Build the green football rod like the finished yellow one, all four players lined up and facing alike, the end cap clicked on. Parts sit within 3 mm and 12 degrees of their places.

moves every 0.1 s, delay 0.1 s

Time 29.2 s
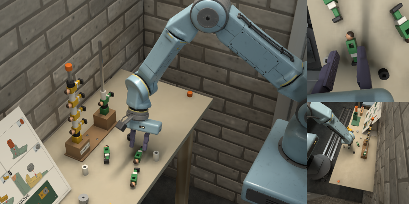C539 R494776538488593466405500532032e545662550

R500500500
hold
hold
R502507502
R504516506
R505520506500501499500
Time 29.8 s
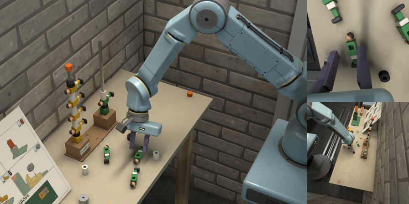C539 R494778538488593466405500532032e545663551

R503520503
R501515500
R501509500500500501478
R501503499
R501501499500500500500
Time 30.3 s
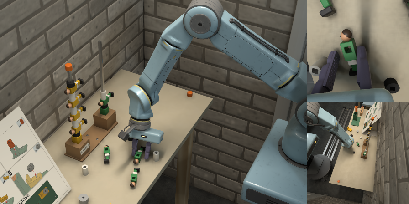C539 R495787540488593466405500532031e542669554

R501501500
hold
hold
R500491500
R500479501
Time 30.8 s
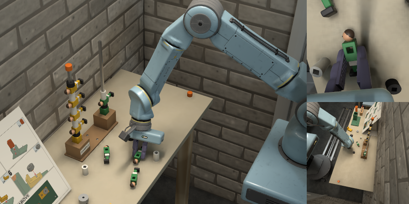C539 R496787540488593466405500532017e542669555

R498466505
R495457509e518474494
R492449517500502500500
R490446523
R487446526500502500500
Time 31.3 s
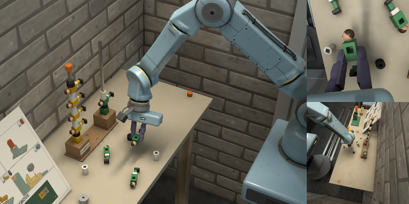C539 R494768544488593466406500534017e550657551

R486446527500503500500
R487447528500503500500
R486448528500503500500
R486448528500503500500
R486448528500503500500
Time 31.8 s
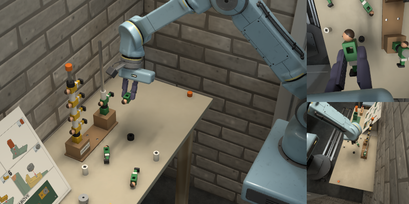C539 R487738559486593467408500538017e558648551

R485448529500502500500
R484449529500502500500
R484452529500503500500
R484454527500503500500
R484467522
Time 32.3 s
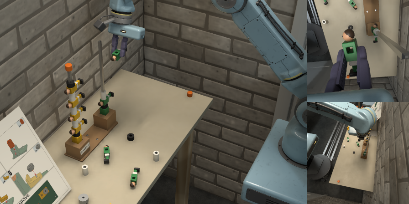C539 R479709574485593468410500543017e559650555

R484480516499501501500
R485495509
R488504504500501500500
R493506501
hold
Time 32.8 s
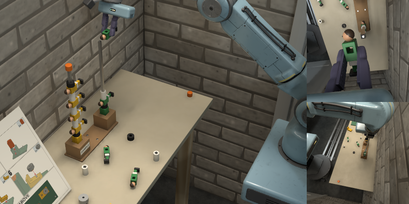C539 R471700582484593468411500546017e551660561

hold
R494501500
R490502501
R490502501500499500500
R493502500
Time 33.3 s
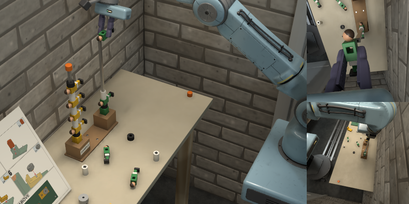C539 R469701582484593468411500546017e549664562

R496505500
R498511500
R500519500
R500531500
R499544500
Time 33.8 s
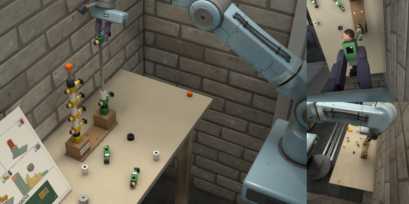C539 R467706582484593468411500545017e547666562

R499552500
R500556499
R500556500
R500553500
R500549500
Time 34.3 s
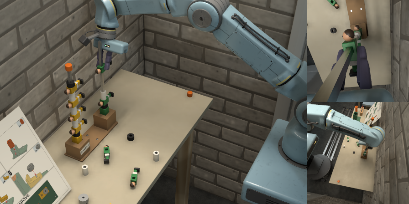C539 R466733582484593468411500545017e545669563

R500536500
R500522500500500500510
R500510501
hold
hold
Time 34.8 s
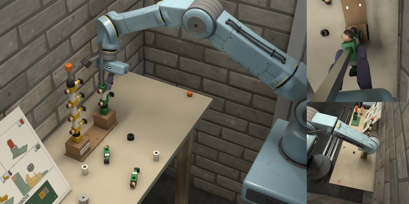C539 R466751582484593468411500545025e543675565

hold
hold
hold
R501492505
R503482511500501501500
R505469516500503501500
